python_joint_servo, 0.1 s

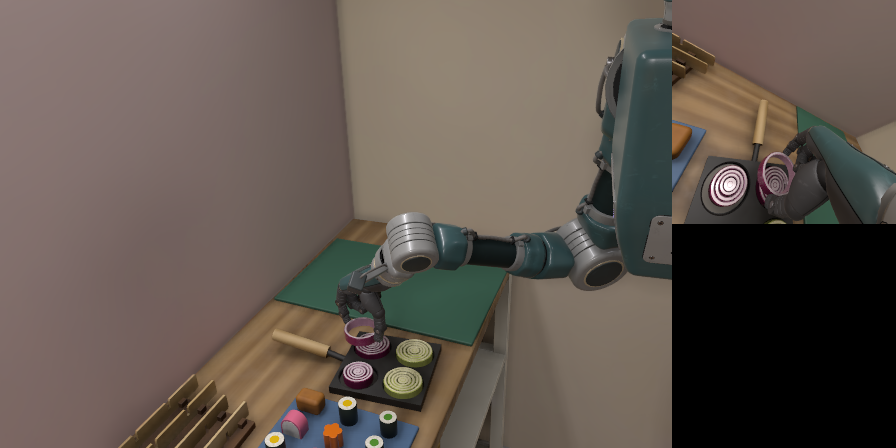R joints 6 19 -31 115 -12 -89 56, 465 -116 71, 2 -1 -100, 92 -40 2, 39, tips 15 9 124, 15 84 125, 7 43 72, -10 40 65, -21 39 58. Torso joints 798. Base. Camera 149 622 660, 38 -82 -43, -92 -38 -9
arm.servo_j([0.107, 0.340, -0.547, 2.010, -0.216, -1.555, 0.983])
arm.gripper.move(0.039)
arm.move_thumb(0.015, 0.009, 0.124)
arm.move_index(0.015, 0.084, 0.125)
arm.move_middle(0.007, 0.043, 0.072)
arm.move_ring(-0.010, 0.040, 0.065)
arm.move_little(-0.021, 0.039, 0.058)
torso.move(0.798)
base.move(0.000, 0.000, 0.000)

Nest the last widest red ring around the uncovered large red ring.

arm.servo_j([0.115, 0.251, -0.616, 1.980, -0.311, -1.598, 1.019])
arm.gripper.move(0.038)
arm.move_thumb(0.015, 0.011, 0.124)
arm.move_index(0.015, 0.083, 0.125)
